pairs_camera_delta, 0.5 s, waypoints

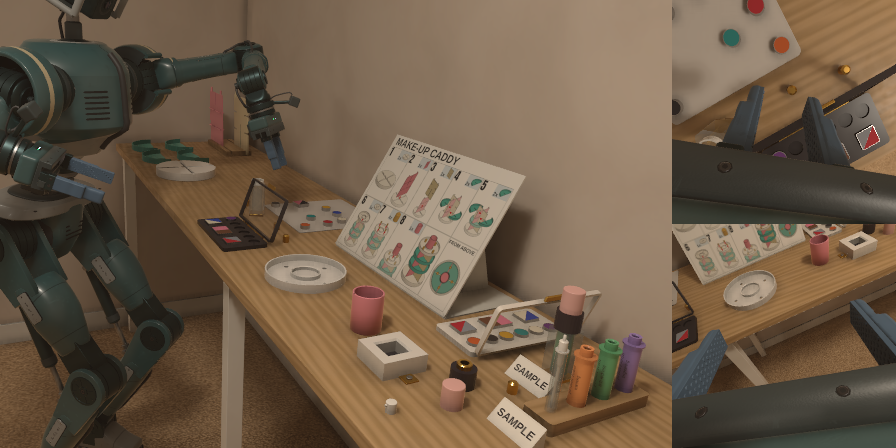R -390 -64 1039, 89 33 31, 20 32 -93, 110. L -142 -153 1562, 30 93 21, -24 28 -93, 36. Base. Camera 509, 7 -95 -31

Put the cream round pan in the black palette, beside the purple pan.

R: position x=+0 y=+0 z=+0 | L: position x=+149 y=+96 z=+93 rotation rx=+0.6 ry=-1.7 rz=-0.4 | base forward=+0 left=+0 turn_left=+0.0
